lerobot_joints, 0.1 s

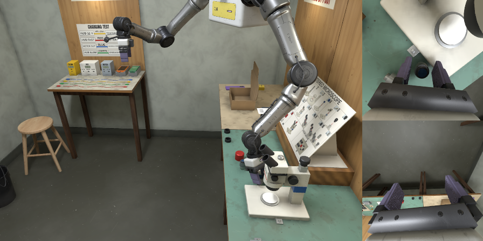R joints 35 25 -26 95 -141 114 51, 541 -253 1204, 1 0 -100, -39 -92 -1, 94. L joints -13 39 -26 68 11 -56 -53, 197 530 821, -9 43 -90, 98 19 -1, 48. Torso joints 667. Base. Camera 836 1172 1587, -34 -80 -49, -91 41 -3
{"right_j1.pos": 35.4, "right_j2.pos": 25.5, "right_j3.pos": -26.3, "right_j4.pos": 94.8, "right_j5.pos": -141.0, "right_j6.pos": 114.3, "right_j7.pos": 51.3, "right_grip.pos": 100, "left_j1.pos": -12.7, "left_j2.pos": 39.0, "left_j3.pos": -26.0, "left_j4.pos": 67.9, "left_j5.pos": 10.9, "left_j6.pos": -56.5, "left_j7.pos": -53.2, "left_grip.pos": 51, "t1.pos": 667.1, "forward.pos": 0.0, "left.pos": 0.0, "turn_left.pos": 0.0}

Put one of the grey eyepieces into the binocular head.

{"right_j1.pos": 35.4, "right_j2.pos": 25.5, "right_j3.pos": -26.3, "right_j4.pos": 94.8, "right_j5.pos": -141.0, "right_j6.pos": 114.3, "right_j7.pos": 51.3, "right_grip.pos": 100, "left_j1.pos": -12.9, "left_j2.pos": 39.2, "left_j3.pos": -26.0, "left_j4.pos": 68.1, "left_j5.pos": 11.0, "left_j6.pos": -56.5, "left_j7.pos": -53.3, "left_grip.pos": 8, "t1.pos": 667.1, "forward.pos": 0.0, "left.pos": -0.1, "turn_left.pos": 0.0}
